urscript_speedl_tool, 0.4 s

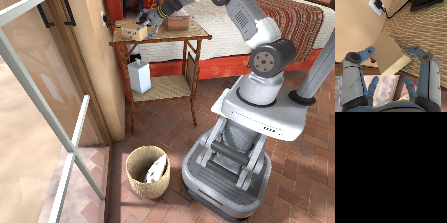R -127 301 1008, -72 58 38, 51 81 -28, 92, tips 0 -53 123, 53 0 123, 0 53 123, -52 0 123. Camera 1171, 0 68 73, 100 0 0

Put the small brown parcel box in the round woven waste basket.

speedl(in_tool([-0.007, 0.004, 0.051, 0.00, -0.04, -0.03]), a=5)
rq_move(72)
set_thumb([0.000, 0.003, 0.000])
set_index([-0.004, 0.000, 0.000])
set_middle([0.000, -0.003, 0.000])
set_ring([0.003, 0.000, 0.000])
